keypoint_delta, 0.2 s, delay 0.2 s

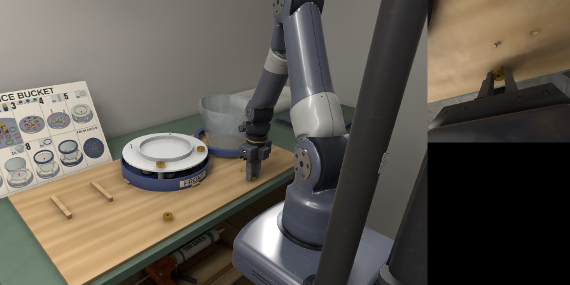R 153 555 944, 0 100 0, 71 0 70, 24. Base. Camera 583, 2 42 91, 100 -4 0

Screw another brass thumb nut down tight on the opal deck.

R492438505517500517482500484 B500500500
